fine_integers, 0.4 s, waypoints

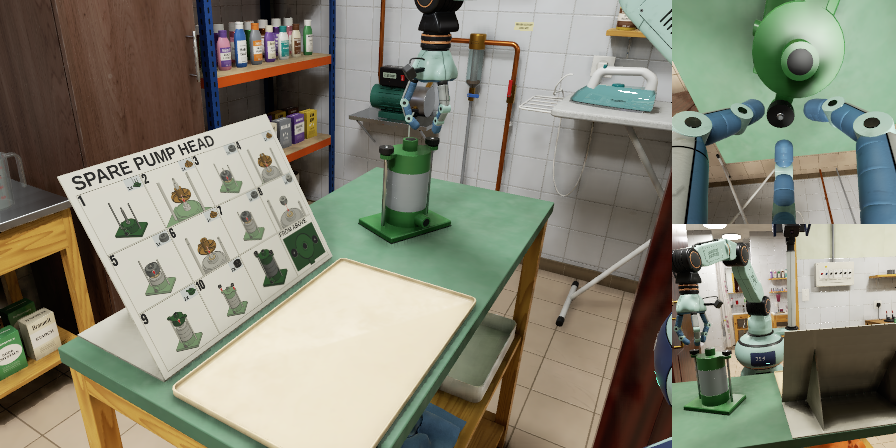R 545 -246 1023, -1 0 -100, 77 -64 -1, 40, tips 0 -28 147, 24 14 147, -24 14 147. Base. Camera 147 805 1296, 46 -78 -42, -86 -51 1
54454,-24590,102306,-28420,-13293,89,3970,0,-2763,14675,2434,1385,14657,-2420,1392,14676,0,0,0

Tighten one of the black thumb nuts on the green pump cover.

53970,-25607,99472,-27237,-15557,61,3991,0,-2772,14674,2459,1325,14652,-2397,1450,14667,1,10,4
